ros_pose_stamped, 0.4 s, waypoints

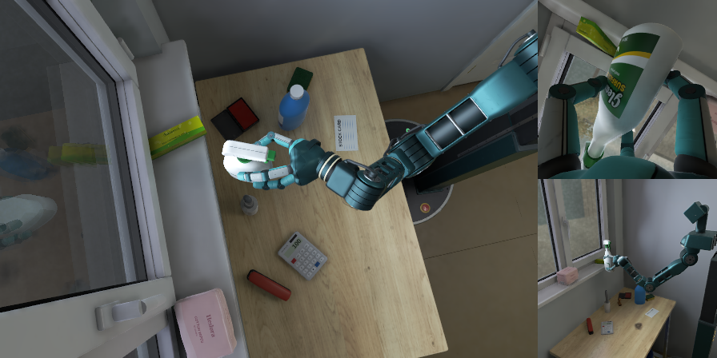R 697 107 500, 94 -10 -31, 11 99 0, 79, tips 0 -40 152, 48 28 157, -42 24 157. Camera 698 298 1392, -3 -18 -98, -99 15 1
pose: {position: {x: 0.6973, y: 0.1071, z: 0.5001}, orientation: {x: 0.045, y: 0.810, z: -0.032, w: 0.584}}
gripper: {position: 0.0792}
thumb: {thumb_x: 0.0000, thumb_y: -0.0397, thumb_z: 0.1524}
index: {index_x: 0.0484, index_y: 0.0279, index_z: 0.1566}
middle: {middle_x: -0.0416, middle_y: 0.0240, middle_z: 0.1570}

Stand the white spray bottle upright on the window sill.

pose: {position: {x: 0.7160, y: 0.1086, z: 0.5258}, orientation: {x: 0.044, y: 0.807, z: -0.031, w: 0.588}}
gripper: {position: 0.0646}
thumb: {thumb_x: 0.0000, thumb_y: -0.0179, thumb_z: 0.1453}
index: {index_x: 0.0363, index_y: 0.0207, index_z: 0.1560}
middle: {middle_x: -0.0308, middle_y: 0.0177, middle_z: 0.1559}
